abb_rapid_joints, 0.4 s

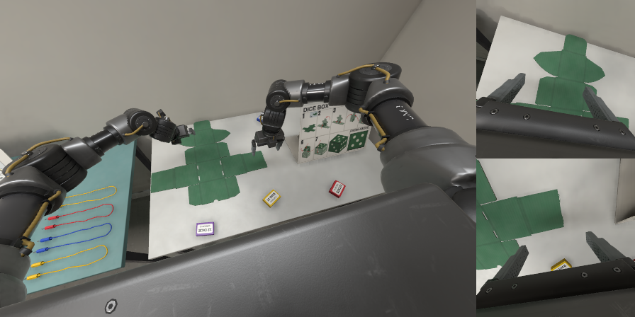R joints 81 33 -105 93 -71 -8 149, 519 -260 143, 0 0 -100, 0 -100 0, 110. L joints 67 19 -81 76 -51 -42 125, 687 107 168, 57 -11 -81, -4 -99 11, 110. Torso joints 942. Base. Camera 118 -18 764, 53 -14 -84, -26 -97 0
T_ROB_R: MoveAbsJ [81.2,33.4,-104.6,92.5,-70.8,-8.2,148.7], vmax, fine, tool0;
T_ROB_R: g_MoveTo 110.0;
T_ROB_L: MoveAbsJ [66.9,19.1,-81.5,76.1,-50.6,-41.7,125.2], vmax, fine, tool0;
T_ROB_L: g_MoveTo 110.0;
Set_torso [941.7];
Set_base [0.0,0.0,0.0];

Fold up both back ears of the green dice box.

T_ROB_L: MoveAbsJ [68.4,20.2,-85.0,76.0,-52.0,-38.4,129.4], vmax, fine, tool0;
